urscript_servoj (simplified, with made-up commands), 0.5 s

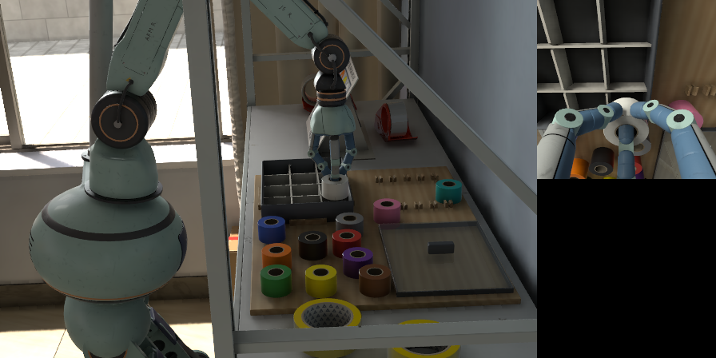R joints 13 13 117 -4 42 31, 392 -116 97, -1 -8 -100, 76 -65 5, 13, tips 0 -14 145, 12 7 146, -15 8 147. Torso joints 281. Base. Camera -1 -1599 736, 15 91 -39, 98 -19 -5
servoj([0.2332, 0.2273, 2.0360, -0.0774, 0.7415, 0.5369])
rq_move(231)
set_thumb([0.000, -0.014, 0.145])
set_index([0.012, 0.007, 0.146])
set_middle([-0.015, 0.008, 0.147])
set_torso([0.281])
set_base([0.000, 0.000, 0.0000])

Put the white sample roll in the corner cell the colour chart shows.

servoj([0.2228, 0.2690, 2.0540, -0.1239, 0.6763, 0.5791])
rq_move(255)
set_thumb([0.000, -0.009, 0.143])
set_index([0.003, 0.006, 0.142])
set_middle([-0.003, 0.002, 0.140])
